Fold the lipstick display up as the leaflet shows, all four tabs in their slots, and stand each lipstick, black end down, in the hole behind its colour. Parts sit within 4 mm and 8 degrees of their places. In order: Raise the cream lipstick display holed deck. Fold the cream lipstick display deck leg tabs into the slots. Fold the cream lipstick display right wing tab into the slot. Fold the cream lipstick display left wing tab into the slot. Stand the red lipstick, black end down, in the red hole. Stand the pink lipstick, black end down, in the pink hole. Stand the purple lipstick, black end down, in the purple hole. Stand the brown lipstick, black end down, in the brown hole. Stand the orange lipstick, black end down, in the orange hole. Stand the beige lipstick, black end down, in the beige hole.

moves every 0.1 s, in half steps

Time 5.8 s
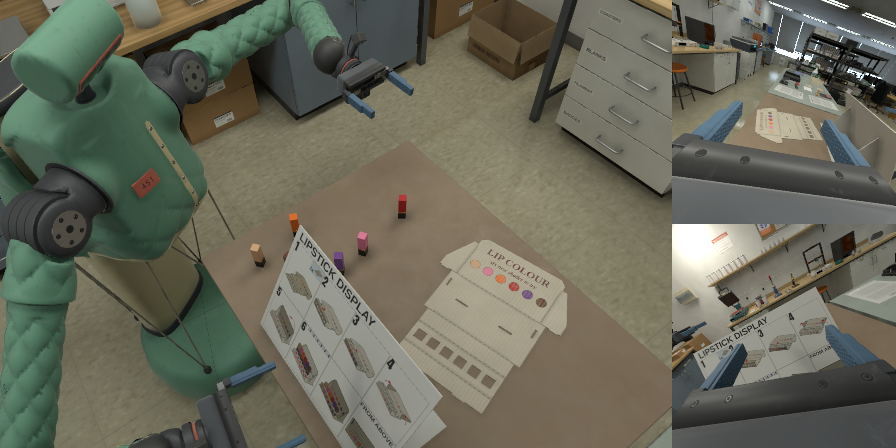C554 R466707312590507544541523412110e318780293 L518699473564507423424494436110e448729631

R498498500 L496498502
R498494500 L498494502
R498482500e506484499 L498482502e506492495
R498466502e504468500 L498468502e504476496
R496452502e504456500 L496452502e504462496
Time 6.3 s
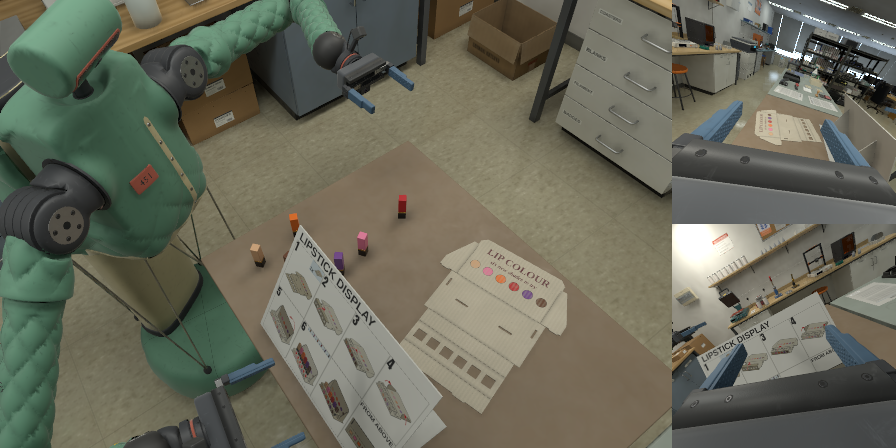C554 R467702312590507544541523412110e318776293 L518694473564507423424494436110e448725631

R496444500e508450495 L496446502e508458495
R498444500e508450495 L496444502e508458495
R498448500e508450497 L498448502e506458495
R498452500e506454499 L498450502e506460495
R498452500e506456497 L498452502e506462495
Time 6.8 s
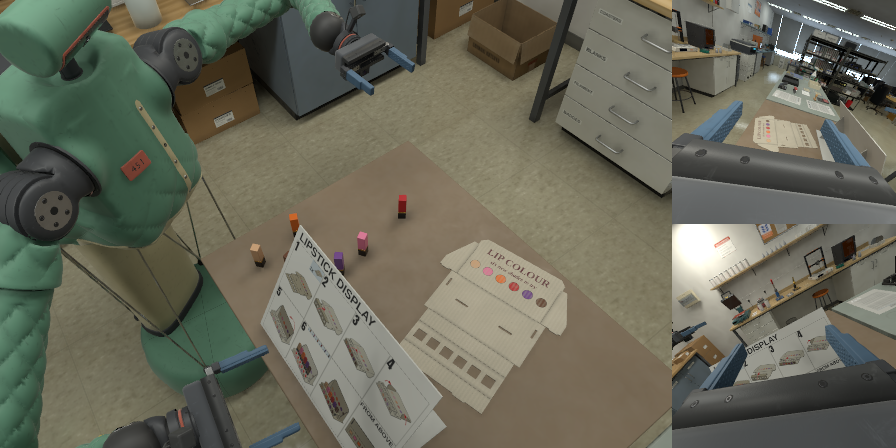C554 R466689312590507544541523412110e318764293 L518681473564507423424494436110e449713631

R498450500e506454497 L496452502e506464495
R496456502e506458499 L496456502e504466496
R496456502e504460502 L498458502e504466496
R498462502e504462504 L498464504e502470496
R498472500e502470504 L498474504e502480496
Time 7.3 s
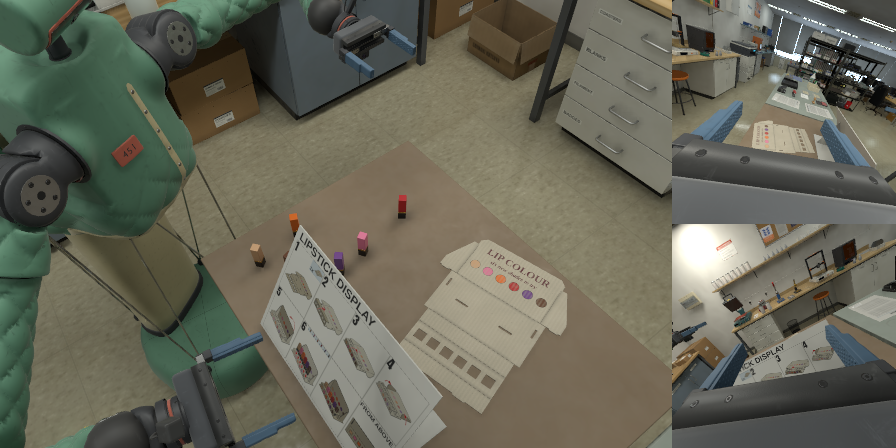C554 R466679312590507544541523412110e318753293 L518670473564507423424494436110e449701631

L496488502e502496498
hold
hold
hold
hold
hold
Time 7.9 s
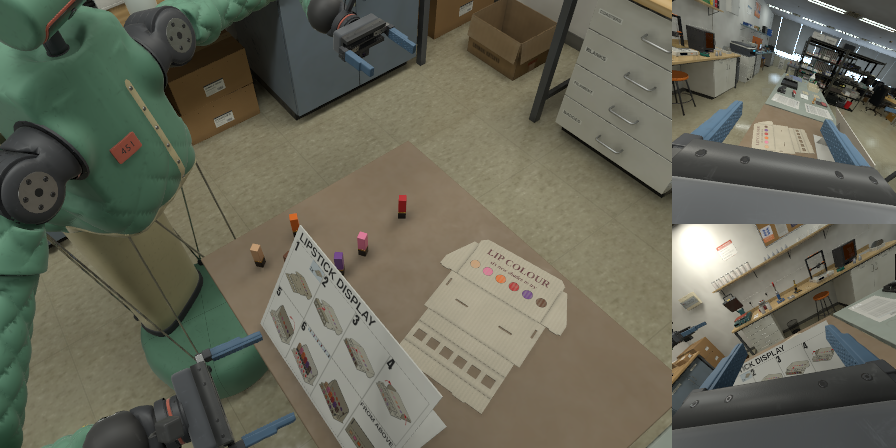C554 R466678312590507543541523412110e318751293 L518670473564507423424494436110e448700631

B500502498
B499506495
B498511492
B498515490
B498519486
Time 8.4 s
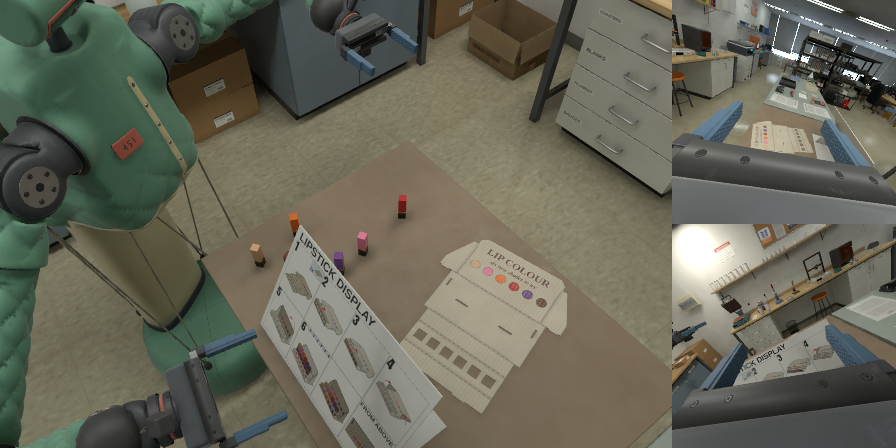C554 R463678313591507541539523411110e315751298 L519670473562507422422494438110e453700633

B497522483
B496526480
B496530477
B496534475
B496537472
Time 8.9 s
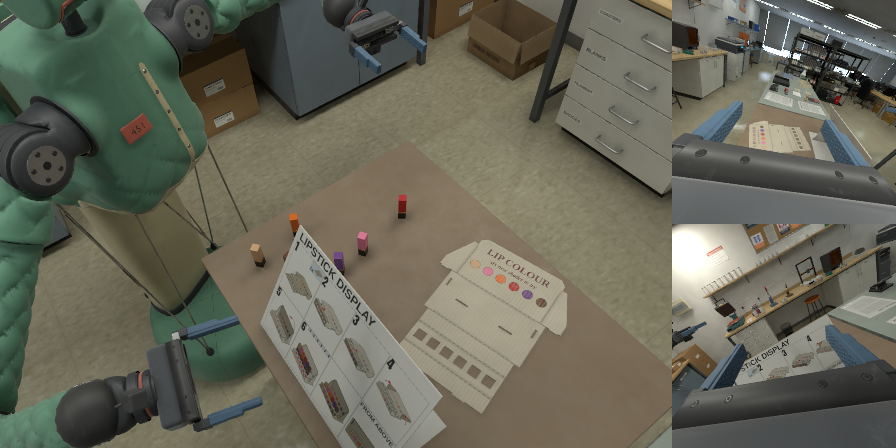C554 R455678319594507534532523408110e306751314 L523670473555507417417494444110e469700638

B495541469
B495545466
B494549464
B494551462
B494554460
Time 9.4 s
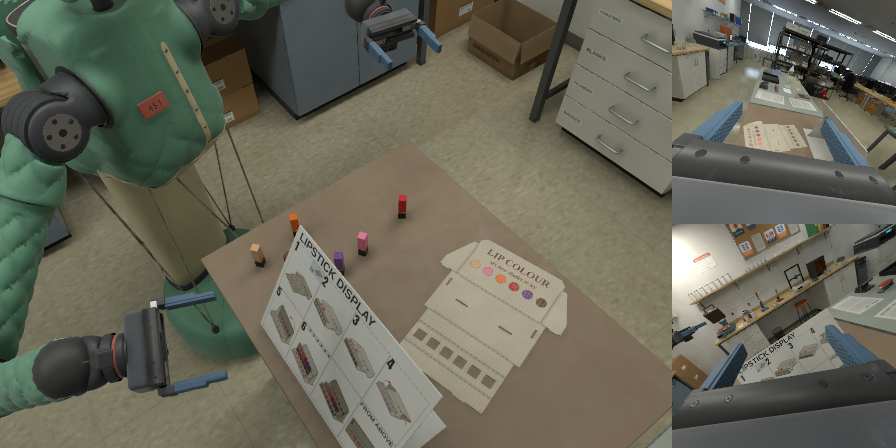C554 R443678329597507522520523405110e295751342 L530670474544507411411494455110e496700644

B494557458
B494558456
B494561454
B493563452
B493565451
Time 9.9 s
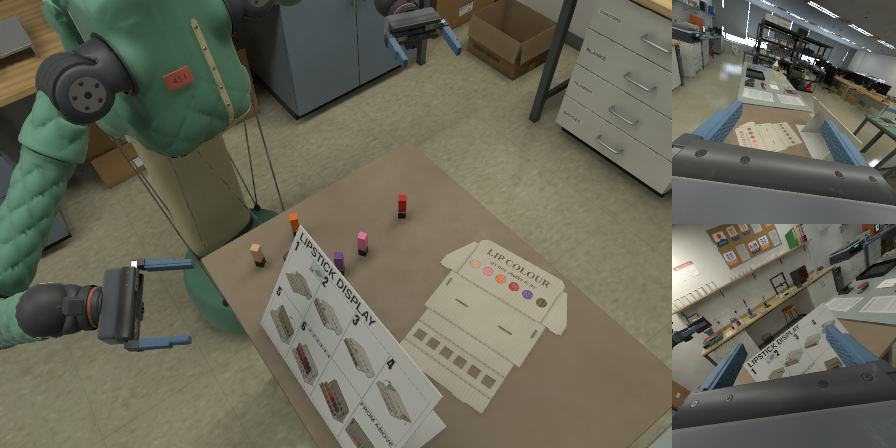C554 R429678344600507506504523403110e286751380 L539670473529507405405494470110e532700646

B493567450
B493569449
B493569449
B493571447
B493572446
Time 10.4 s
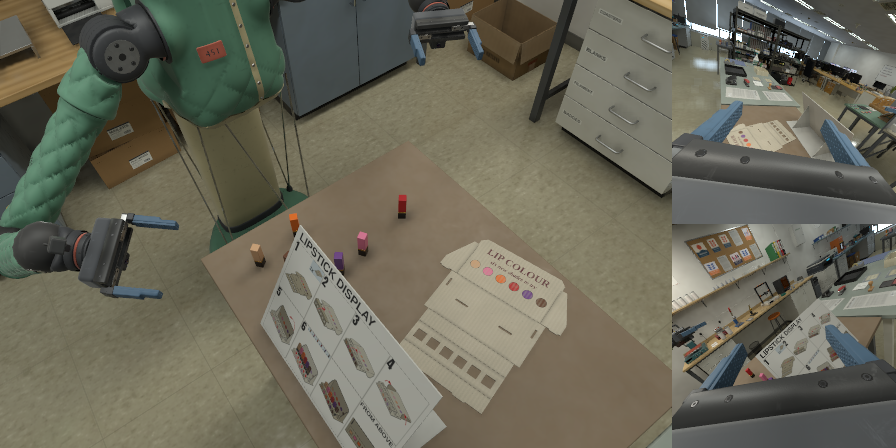C554 R417678364599507487486523404110e282751426 L549670471511507401401494488110e574700642

B493570448
B493573445
B493573445
B493571446
B493571447
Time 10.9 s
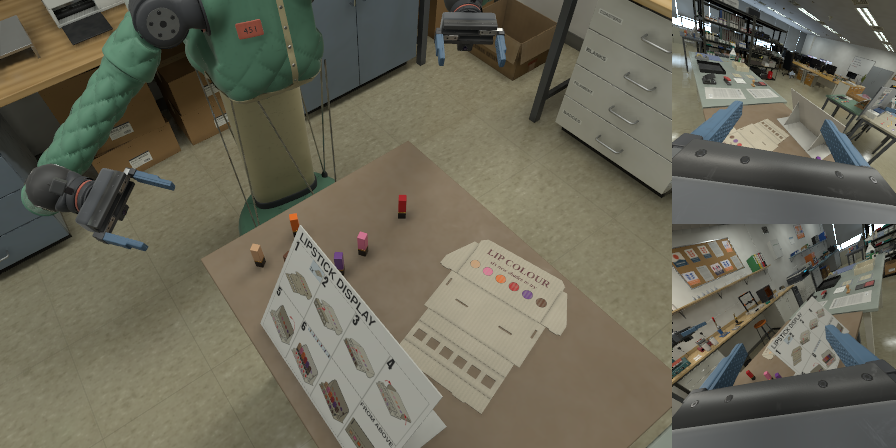C554 R408678387595507468467523408110e288751473 L558670466492507401401494508110e615700629

B494571447
B494570448
B493567450
B493565451
B493566450
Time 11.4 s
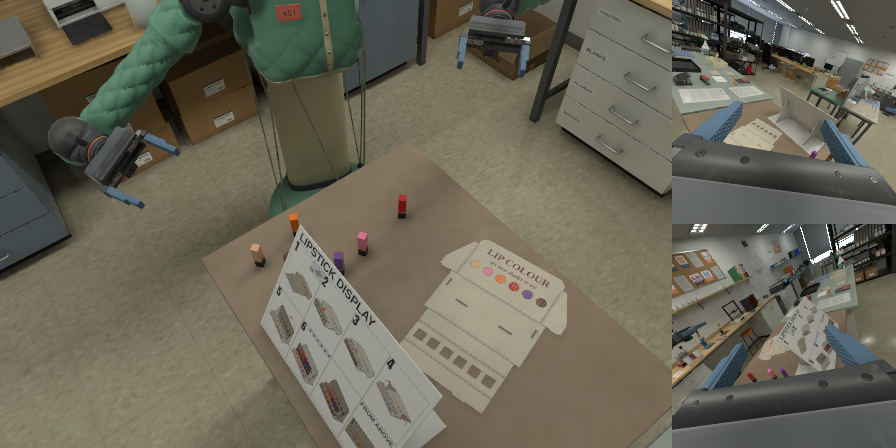C554 R404678410587507451451523416110e302751517 L566670460474507404404494526110e652700610

B494562454
B494562454
B494558457
B494557457
B494554459
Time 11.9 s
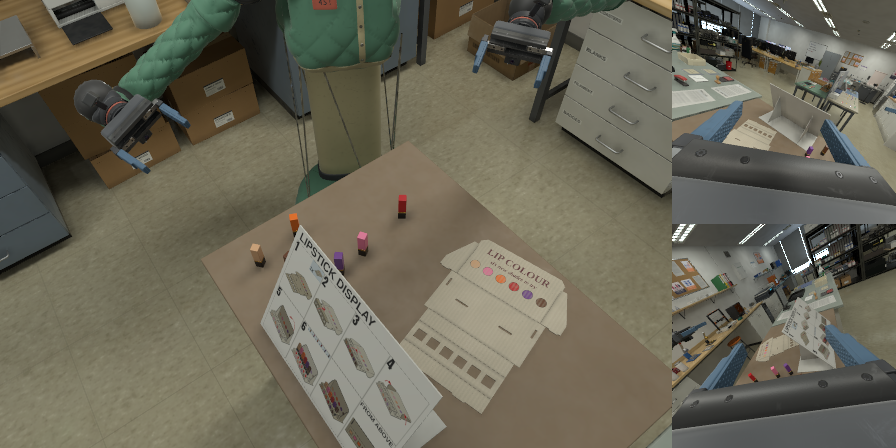C554 R404678430578507438438523425110e321751552 L572670454459507409409494541110e681700587

B494550462
B495547465
B495544467
B495540470
B495537472
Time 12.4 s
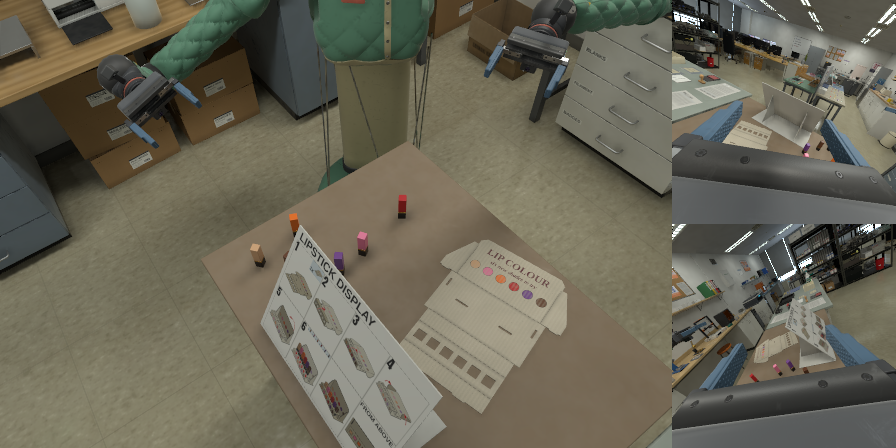C554 R406678445570507429430523433110e339751578 L576670448448507415415494551110e701700567

B496534475
B497530478
B497526480
B497522483
L498496504 B497518486
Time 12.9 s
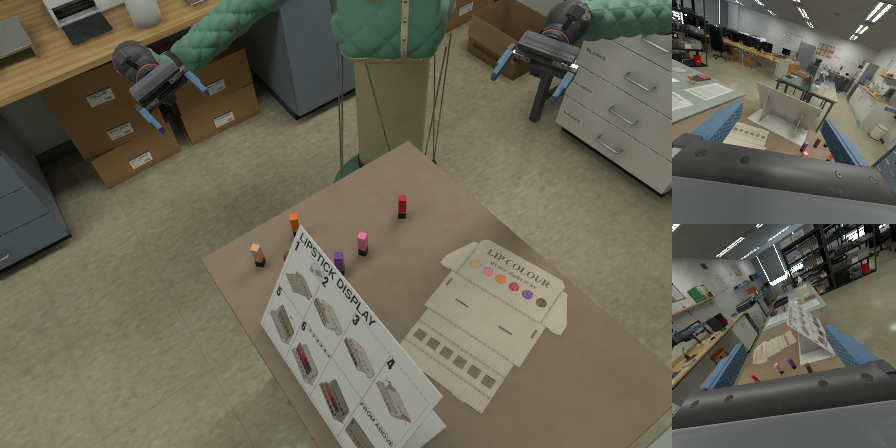C554 R409678453565507424425523438110e352751592 L578670445442507419418494558110e712700553

B498514490
B499510492
B499506496
hold
hold
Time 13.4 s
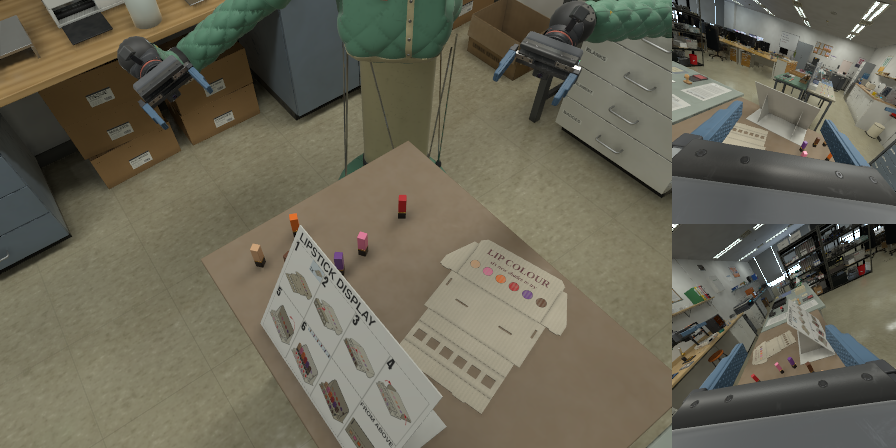C554 R409678456564507423424523439110e356751596 L578670444441507420420494559110e715700549

hold
hold
hold
hold
R525482486502506502460 L509504485509490505460
R551470467506512501460 L515512466517480510460
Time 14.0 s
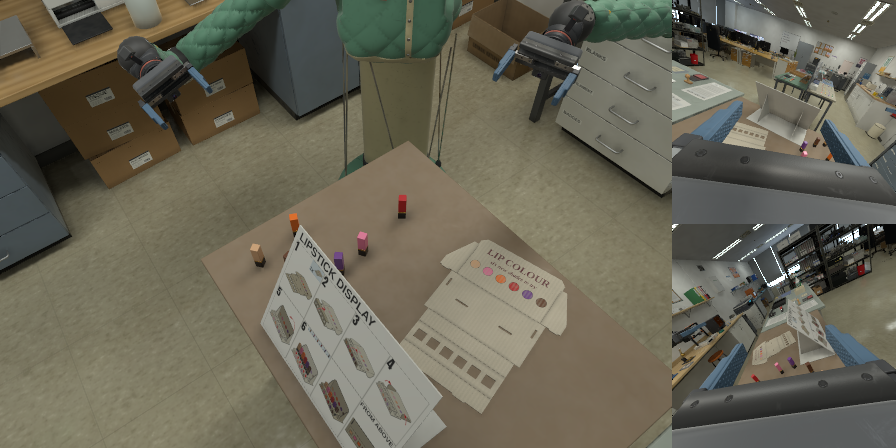C554 R410677455563508422423523440110e355749595 L578670443442508419418492557110e714702548

R573472449510516503460e469438433 L520516456521474514460
R583486442510516503460e487458413 L522516456522472516460
R589496439510518503460e510484395 L520516456524472516460
R591504441510518503460e533508380 L520516456523472514460
R593508441510518503478 L518516458523472514461
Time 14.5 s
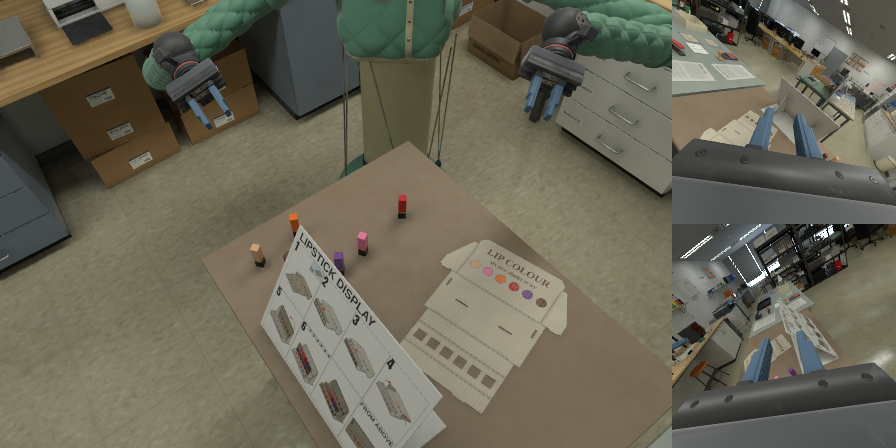C554 R431675439550517415415526455027e353741573 L583675431461519410410471532019e704718534

R589512441510518503500 L518516460521472514500
R589516441510518503500 L518516460521472514500
R589518441510518503500 L518514460523472514500
R589520443510518503500 L518516460523472514500e446536439
R587520443512518503500 L518516460523472514500
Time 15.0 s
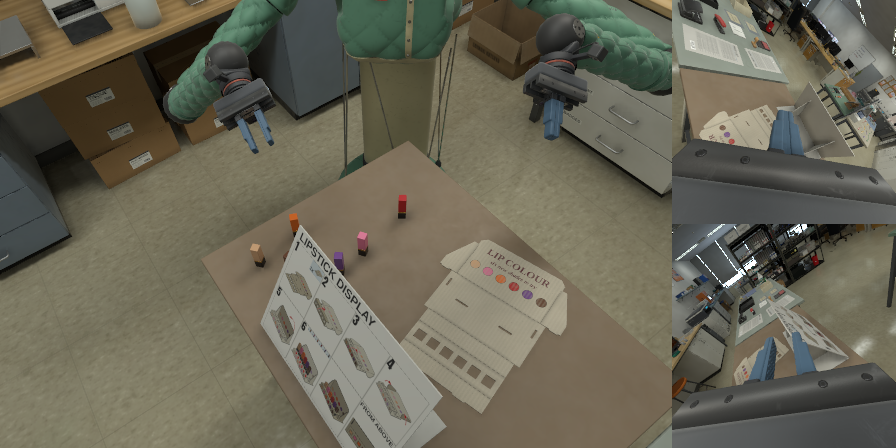C554 R454680424536526410408527471024e371748543 L588680419480534408410456502000e693727520

R587522441512520503500 L516518460523472514500
R585520443510518503500 L516514462521472514500
R585520443510518503500 L514514462521472514500
R585520443510518503500 L514514462521472514500
R583520444510518503500 L514516462523474514500
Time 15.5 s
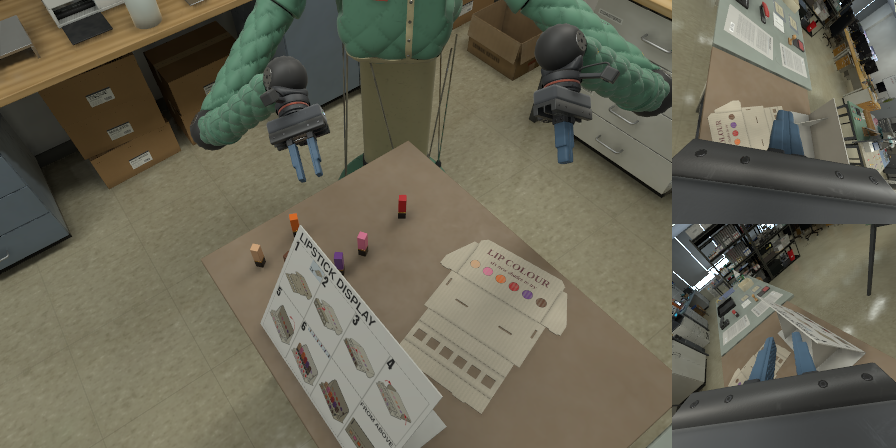C554 R477686407520537409404526489024e395750518 L593686408497551414421447471000e681731507

R583520446510518503500 L515516464523474514500
R585520443512518503500 L514516462523472514500
R585520443512518503500e565454425 L512516463521472514500e443514453
R585522443510518503500e529414425 L512514463521472514500
R581520446511518505500e519394426 L511514465521472514500
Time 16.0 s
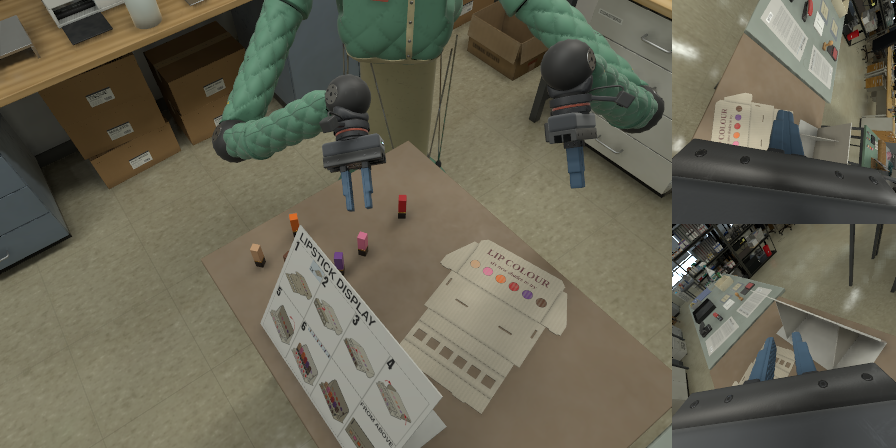C554 R499693392504546411403523508024e413741499 L597691398508568427438446443000e670733496

R581520446510518503500e539398426 L511514465523472514500
R583520444512518503500e561414430 L513516467523472514500e464484463
R583524446512516503500e578432438 L513516467521472514500e483468468
R585526445512516503500e583428442 L513514465521472514500e489458469
R582538450510516503500e575414446 L511514465524474516500e485460467
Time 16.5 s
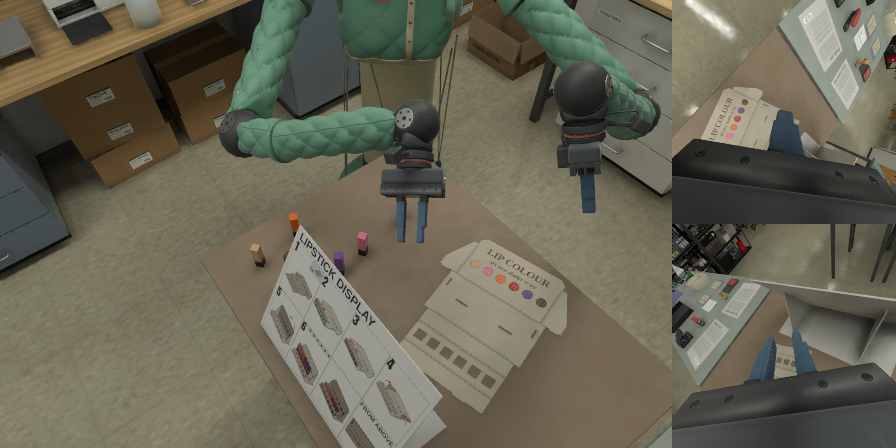C554 R522700377489555417405518525024e428719482 L601696388515583446462454420000e663727487

R576546450510518503500e571402449 L511512465524474516500e483460468
R566560455510518501500e574406457 L509512467521472514500e483460470
R560568460512516501500e581416464 L509512467521472514500e481460470
R553580467512516501500e587428469 L509512465521472514500e477464470
R548588473512518501500e592440475 L509514467521474514500e473470470
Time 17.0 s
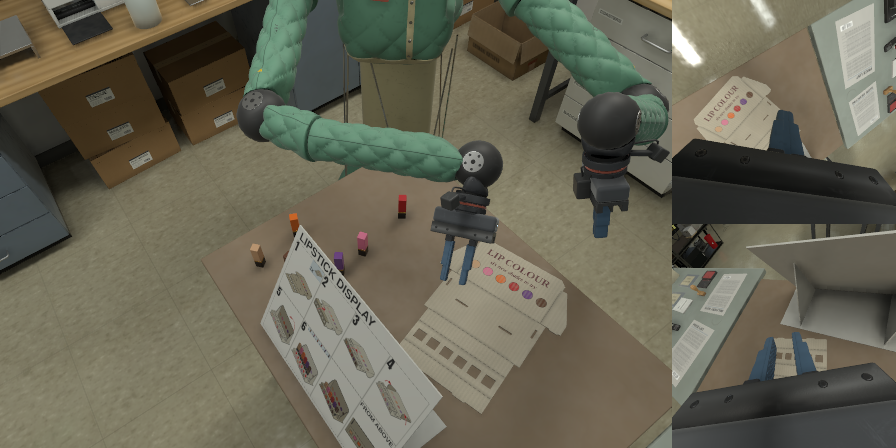C554 R539717365474561425410512541024e445695472 L604701378514594468489469406000e660716480

R538596476512518501500e597464483 L509514467522474516500e473466468
R530598481512516503500e601482488 L509516467524472516500e477460472
R523602488512516503500e598514496 L507520469523472514500e477460474
R519604492510518503500 L503524472521472514500e473468474
R510604499510518501500 L504528476521474514500e472476477
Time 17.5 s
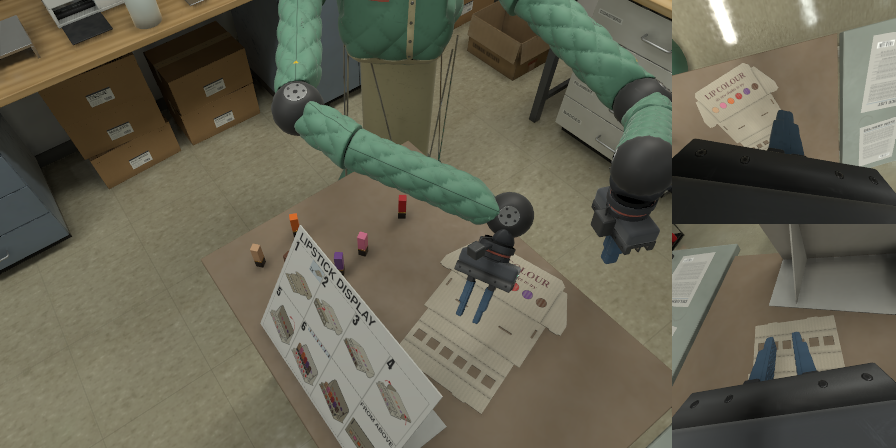C554 R547743360461567437418505556024e466692470 L606707369506599490516490402000e656707475

R506600501510516501500 L502530480521474514500e470480477
R502580502508512501500 L502534482522472516500e468484477
R502556504506508501500 L500534484522472516500e464490477
R501528506 L501538488521472514500e464492477
R499510506502502500500 L497540490521474514500e459496476
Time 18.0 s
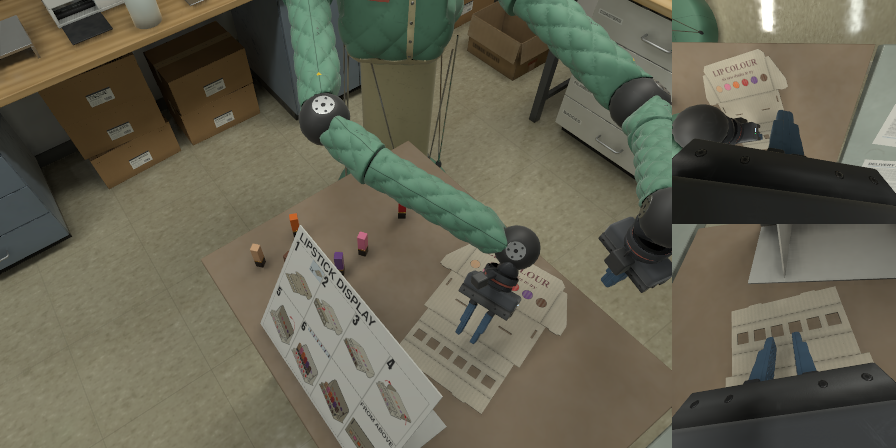C554 R549763359454571446424500564024e478701472 L607717363492599510539513409000e652704471

L497540492521472514500e462496478
L495540494523472514500e458498480
R498496502 L496540496521472514500e458504480
L494542499522474516500e458506482
L496544500522474516500e458508482
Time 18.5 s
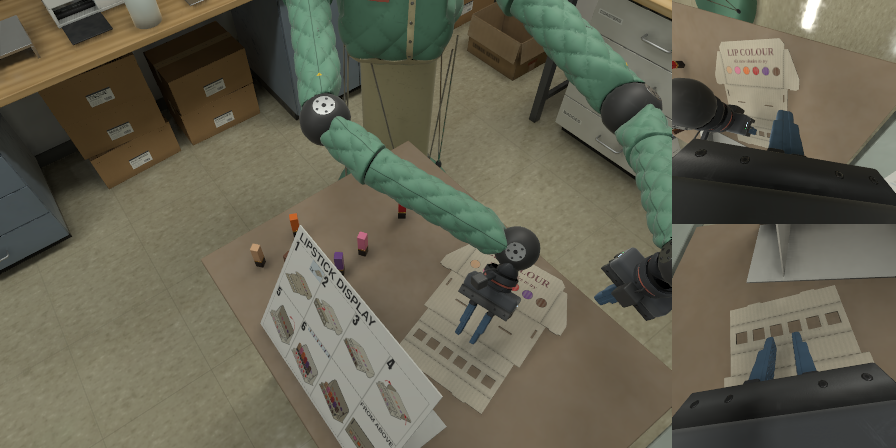C554 R549763359454571446424500565024e478701472 L607728361475593526557536426000e647705469

L494542503521474514500e462500482
L492536503519476512500e468492483
L494528503517478510500e470488483
L496514504511486507500e470490483
hold
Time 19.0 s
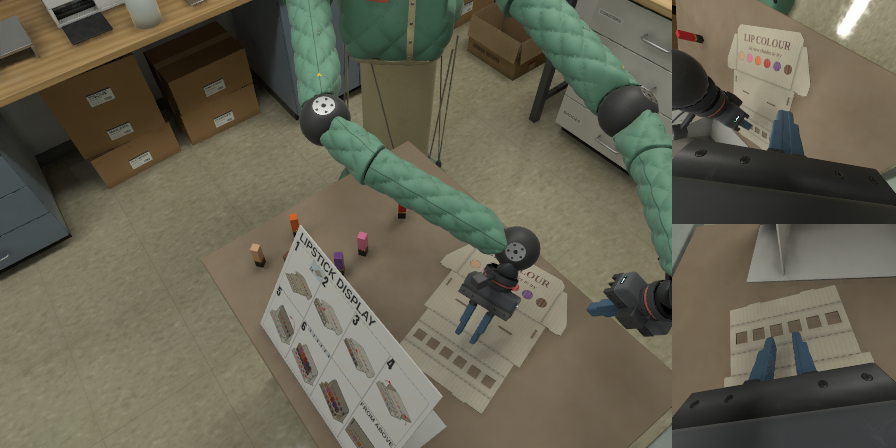C554 R549763359454571446424500565024e478702472 L606738361460585535565553445000e645706468

hold
hold
L498496502
hold
hold
hold
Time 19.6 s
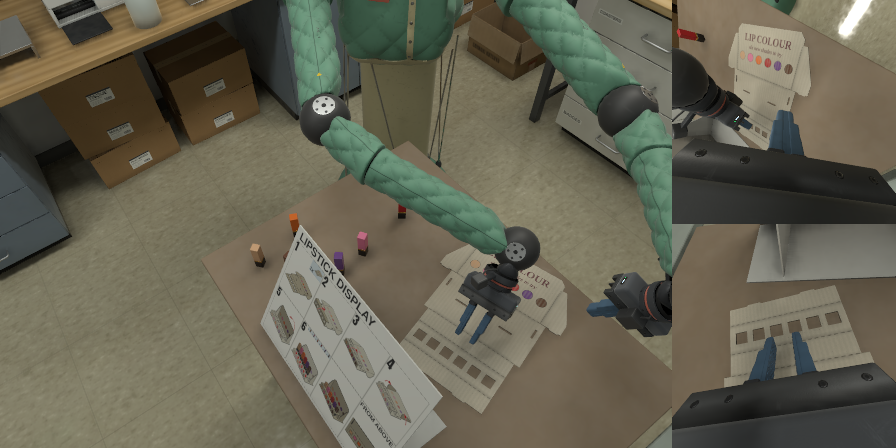C554 R549763359454571446424500565024e478701472 L606738361459585535565553445000e645706468

hold
hold
R497492506
hold
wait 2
R485514489
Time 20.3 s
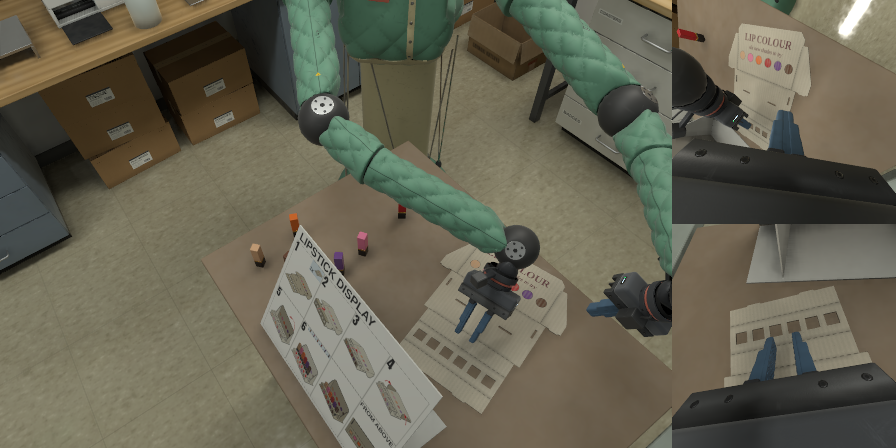C554 R549762360454571446424500565024e478701472 L606738361460585535565553445000e645706468

R469532475
R465538471
R472532477
R481524486
R487518491498498500500
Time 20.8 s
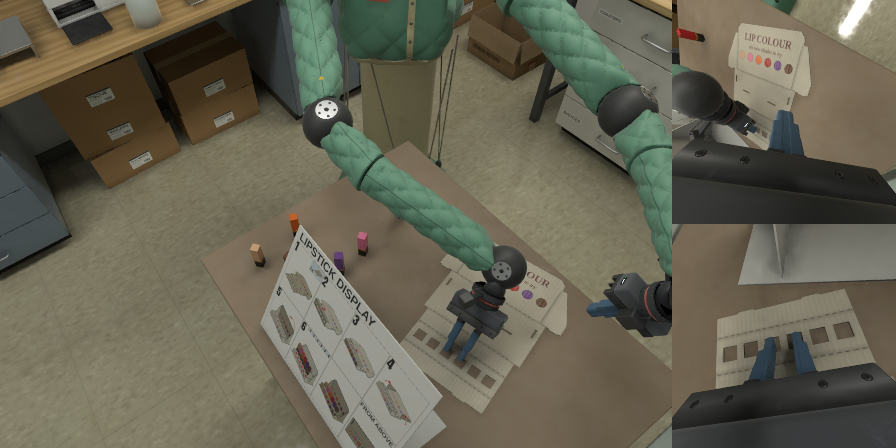C554 R542771353454571446424500565024e480705473 L606738361460585535565553445000e645706468

R492508497
hold
hold
R496498502500500500476
hold
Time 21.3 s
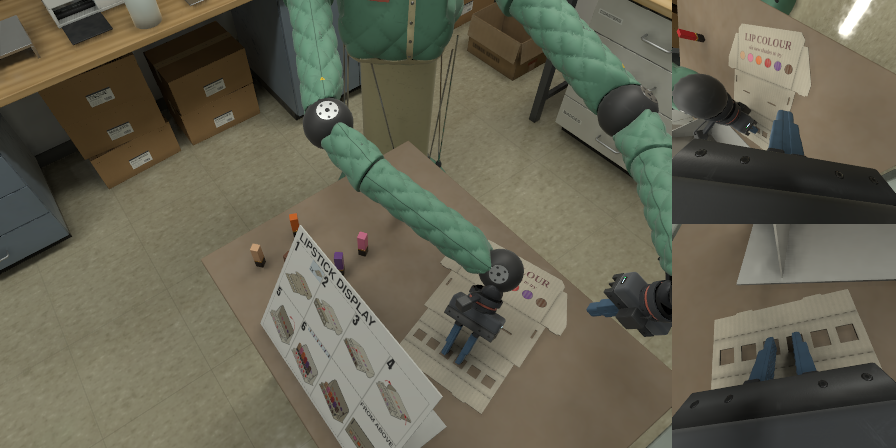C554 R541772352454570446423500564022e480706473 L606738361459585535565553445000e645706468

hold
hold
R498498502
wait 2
R498476502
R500458504
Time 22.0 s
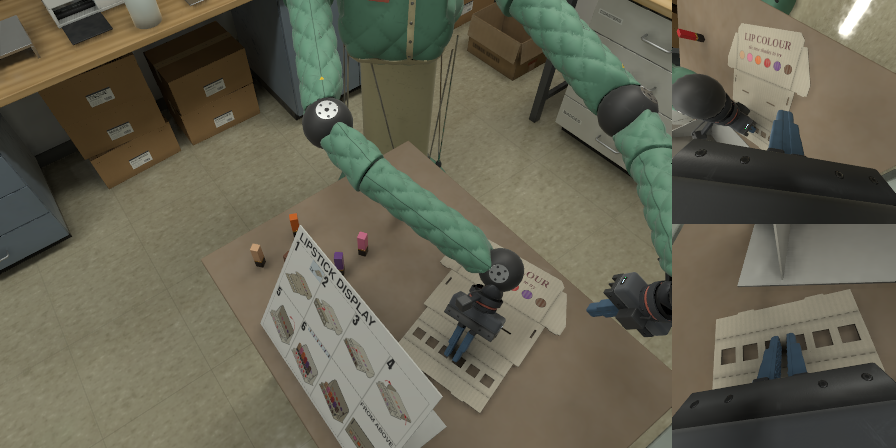C554 R541770352454570445423500564010e479705473 L606738361459585535565553445000e645706468

R507452507500492500500
R515466513502482500500
R522480516500474498500
R528488515500470498500
R530496517500470500500
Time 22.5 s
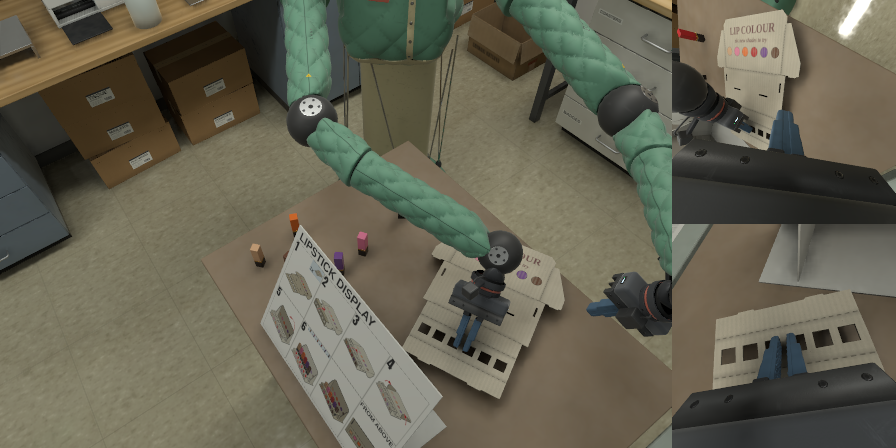C554 R547764355466570438412500548010e471702471 L606737361460585534565553445000e645706468

R532496517500468500500
R532496519500468500500
R530496519502468500500
R530496519502468498500
R530496519500468498500
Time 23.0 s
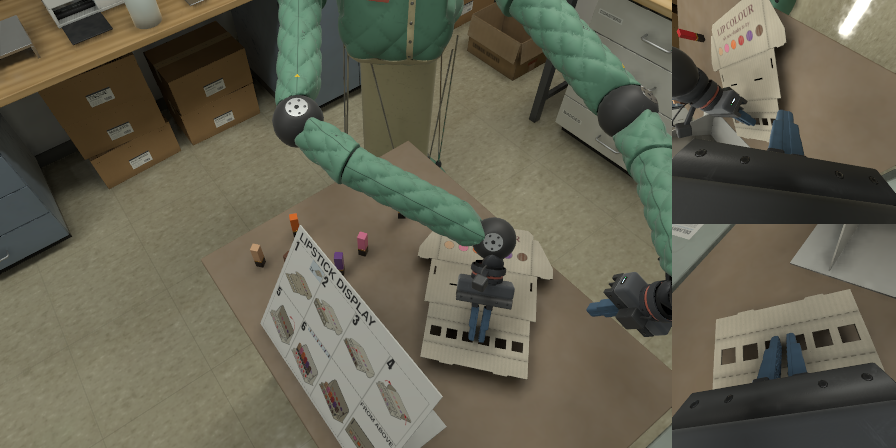C554 R555764359484571431402500522010e463701471 L606738361459585535565553445000e645706468

R530496519500468500500
R532498521500466500500
R530498521500468500500
R530498521500468500500 L498502504
R532496521502468498500 L497528506e479492488
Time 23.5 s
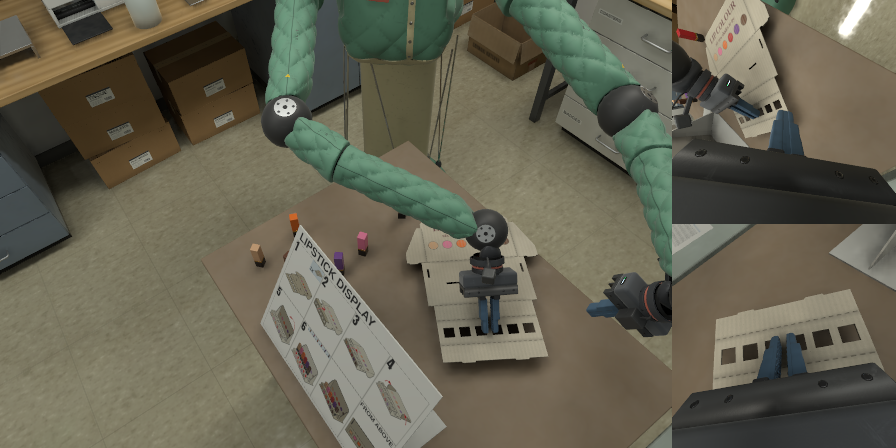C554 R564765364505570429400499493010e457701472 L606739361459585534564553445000e645706468

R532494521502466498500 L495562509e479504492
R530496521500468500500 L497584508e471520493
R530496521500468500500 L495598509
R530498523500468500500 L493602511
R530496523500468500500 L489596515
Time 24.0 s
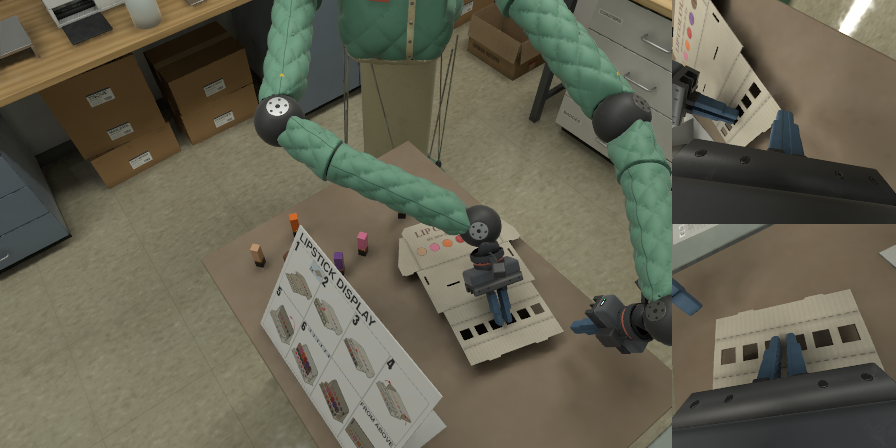C554 R572765369525571434406499465010e452700472 L605763362459585535565553445000e645713470

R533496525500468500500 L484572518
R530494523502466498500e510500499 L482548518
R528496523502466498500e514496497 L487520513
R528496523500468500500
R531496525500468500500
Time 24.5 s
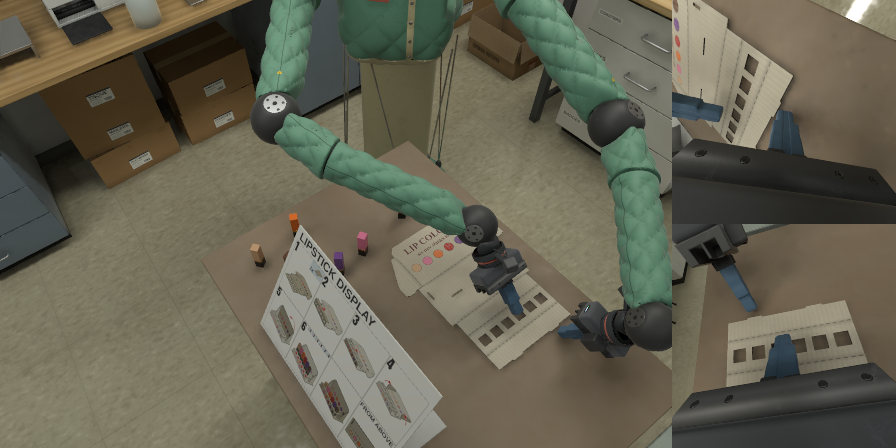C554 R580764374543571444421500439000e451698472 L602772365460585535565553445000e645719472

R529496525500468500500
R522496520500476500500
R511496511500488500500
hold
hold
